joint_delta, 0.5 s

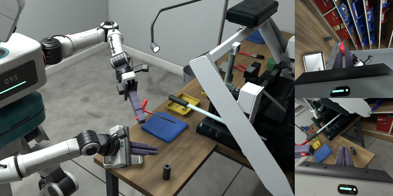R joints 69 4 -70 69 -109 38 28, 608 206 851, 38 79 -49, 61 -61 -51, 4. L joints 85 86 -85 129 66 -30 -71, 523 244 926, 77 -45 -45, 32 -34 89, 10. Torso joints 217. Camera 1056 -463 1632, -48 67 -57, 80 60 4

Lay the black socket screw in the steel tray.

R524514459549558581335496 L571478583430735362546491
